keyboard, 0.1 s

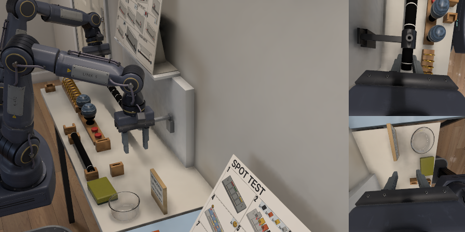R -129 774 1249, -1 100 0, -92 -1 -39, 50. L -328 810 1908, 16 92 -37, -92 0 -39, 27. Base. Camera 954, -1 47 88, 100 2 0

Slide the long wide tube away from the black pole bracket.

L> s1 x26
